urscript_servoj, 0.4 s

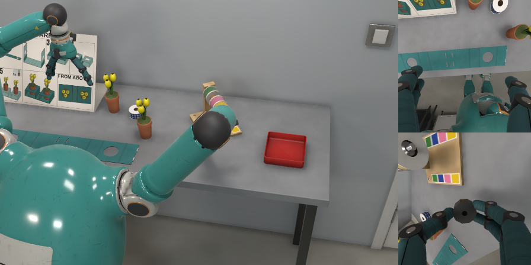R joints 32 146 -23 126 -10 24 -52, 456 -302 105, 44 37 -82, -63 -52 -57, 27, tips 0 -25 145, 12 20 146, -12 20 146. L joints 139 69 -63 101 -56 115 -16, 408 163 289, 0 0 -100, 0 -100 0, 126, tips 0 75 145, 12 -74 147, -12 -74 147. Torso joints 381. Base. Camera -768 -719 1272, 70 25 -66, 32 -95 -2
servoj([0.5616, 2.5562, -0.3981, 2.2073, -0.1767, 0.4240, -0.9151]) # right
rq_move(200) # right
set_thumb([0.000, -0.025, 0.145]) # right
set_index([0.012, 0.020, 0.146]) # right
set_middle([-0.012, 0.020, 0.146]) # right
servoj([2.4252, 1.2095, -1.0925, 1.7627, -0.9693, 2.0087, -0.2814]) # left
rq_move(0) # left
set_thumb([0.000, 0.075, 0.145]) # left
set_index([0.012, -0.074, 0.147]) # left
set_middle([-0.012, -0.074, 0.147]) # left
set_torso([0.381])
set_base([0.000, 0.000, 0.0000])

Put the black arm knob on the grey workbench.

servoj([0.3866, 2.5618, -0.0718, 2.1577, -0.6006, 0.6392, -0.3450]) # right
rq_move(229) # right
set_thumb([0.000, 0.000, 0.134]) # right
set_index([0.012, 0.000, 0.139]) # right
set_middle([-0.012, -0.001, 0.138]) # right
servoj([2.4274, 1.2091, -1.0919, 1.7609, -0.9687, 2.0104, -0.2813]) # left
set_torso([0.380])
